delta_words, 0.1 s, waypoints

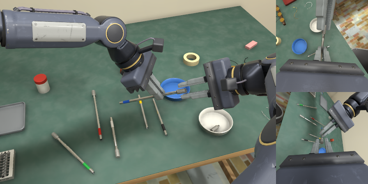R 110 484 495, -78 53 33, -25 -75 62, 19. L 46 518 519, 54 84 -4, -29 14 -95, 7. Camera 655, -1 70 71, 100 2 0

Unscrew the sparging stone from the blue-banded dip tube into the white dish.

R right 0 tipnear 35 cw 24 tipleft 15 L right 0 tipaway 0 close 7
